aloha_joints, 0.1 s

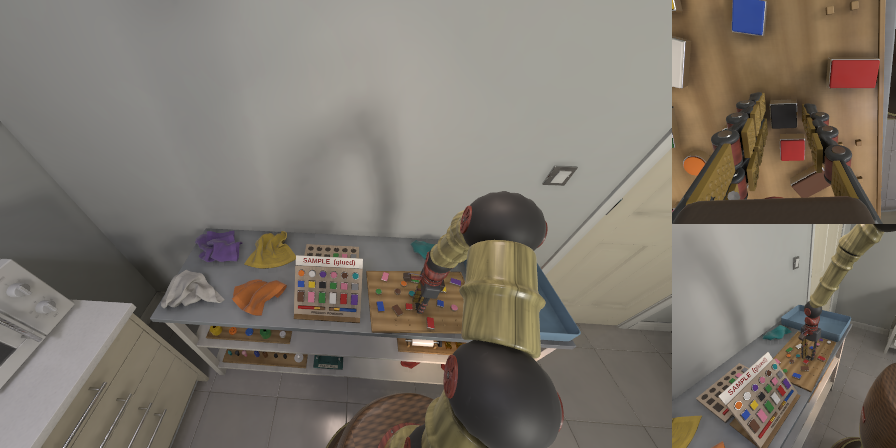R joints 30 17 43 94 0 26 80, 466 -255 836, 0 0 -100, -94 35 0, 33. Torso joints 246. Base. Camera 57 170 1743, 70 -16 -69, -22 -98 0
[0.531, 0.300, 0.746, 1.635, 0.001, 0.456, 1.400, 0.25, 0.246, 0.000, 0.000, 0.000]

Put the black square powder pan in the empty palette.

[0.531, 0.300, 0.746, 1.635, 0.001, 0.456, 1.399, 0.15, 0.246, 0.000, 0.000, 0.000]
